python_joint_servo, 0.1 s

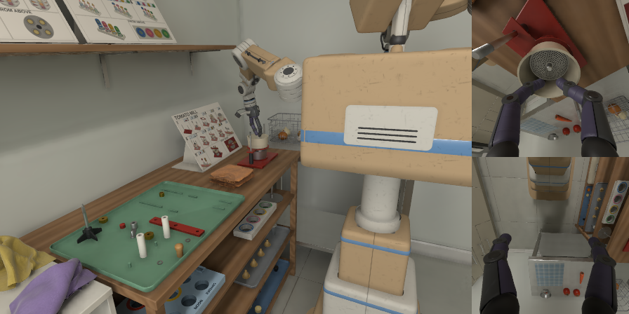R joints 141 -10 -100 90 -68 49 106, 284 15 329, 0 0 -100, 0 100 0, 126, tips 0 -74 146, 0 74 147. L joints -50 128 4 70 -29 43 -15, 419 580 144, 17 -15 -97, 66 75 0, 18, tips 0 18 146, 0 -17 146. Torso joints 545. Base. Camera -885 -7 518, 83 46 -33, 47 -88 -5
right.servo_j([2.455, -0.180, -1.745, 1.576, -1.179, 0.849, 1.855])
right.gripper.move(0.126)
right.move_thumb(0.000, -0.074, 0.146)
right.move_index(0.000, 0.074, 0.147)
left.servo_j([-0.872, 2.235, 0.072, 1.213, -0.502, 0.748, -0.258])
left.gripper.move(0.018)
left.move_thumb(0.000, 0.018, 0.146)
left.move_index(0.000, -0.017, 0.146)
torso.move(0.545)
base.move(0.000, 0.000, 0.000)

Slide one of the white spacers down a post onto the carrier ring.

left.servo_j([-0.866, 2.238, 0.070, 1.212, -0.505, 0.753, -0.258])
left.gripper.move(0.026)
left.move_thumb(0.000, 0.023, 0.146)
left.move_index(0.000, -0.022, 0.146)
